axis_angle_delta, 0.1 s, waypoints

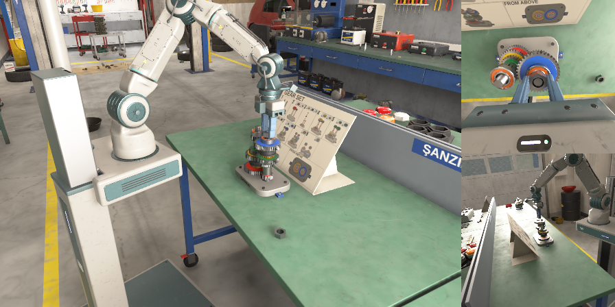R 403 -319 209, 0 0 -100, -24 -97 0, 31. Base. Camera -401 -1052 644, 59 68 -43, 75 -66 -2

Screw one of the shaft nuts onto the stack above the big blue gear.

position: -0.1 -0.2 0.1; rotation: -0.07 -0.02 -1.00 6.5; gripper: 2.0
base: 0.0 0.0 0.0
